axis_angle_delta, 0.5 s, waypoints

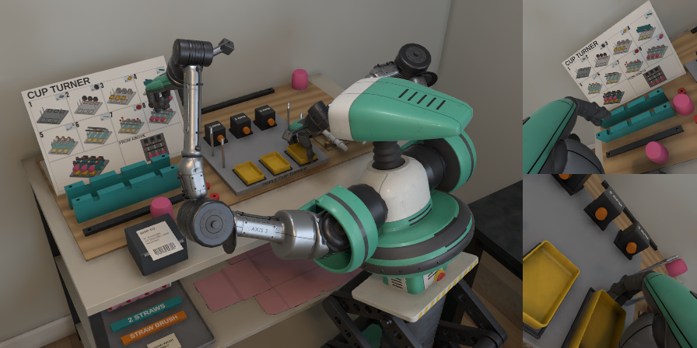R 472 -93 52, 1 -19 -98, 97 -22 6, 76, tips 15 4 124, 24 94 126, 7 94 126, -10 43 56, -22 42 51. L 459 347 368, 0 0 -100, -100 0 0, 96, tips 15 12 123, 24 -105 124, 6 -106 125, -10 -40 66, -21 -39 59. Base. Camera -500 980 1064, 58 -54 -61, -69 -73 -1

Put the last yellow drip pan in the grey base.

right position: 0.2 0.1 -0.5; rotation: -0.65 0.76 0.00 2.4; gripper: 6.1; thumb: 0.0 1.2 0.0; index: -0.1 -0.6 0.1; middle: -0.1 -0.7 0.0; ring: 0.0 0.0 0.0; little: 0.1 -0.1 0.1
left position: 0.0 0.0 0.0; thumb: 0.0 0.0 0.0; index: 0.0 0.0 0.0; ring: 0.0 0.0 0.0; little: -0.1 0.0 0.0
base: 0.0 0.0 0.0
